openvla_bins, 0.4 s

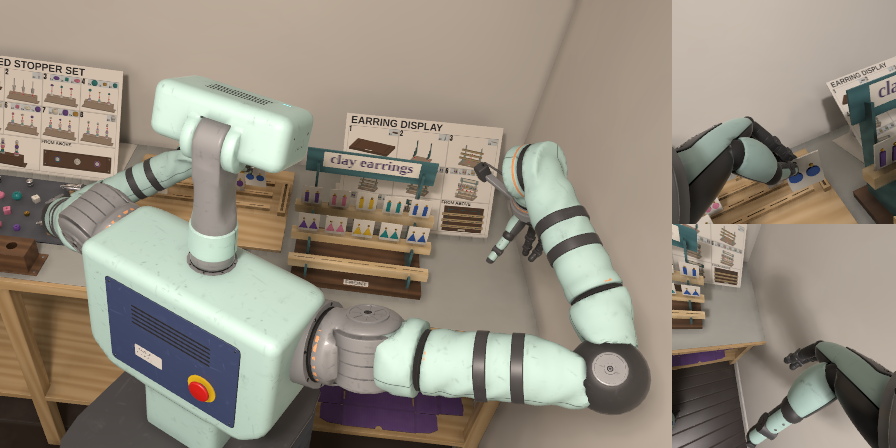R 289 52 1015, -34 79 51, 79 -6 61, 81, tips 13 -10 103, 18 89 104, 3 90 105. L -200 -130 1419, 41 51 76, -1 84 -55, 0, tips 12 -33 105, 18 -42 106, 3 -44 105. Base. Camera 1089, 11 -75 -65

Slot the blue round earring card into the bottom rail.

128 128 128 128 128 128 255 128 128 128 128 128 128 128 128 128 192 159 101 140 133 124 0 128 128 128 128 128 128 128 128 128 128 128 128
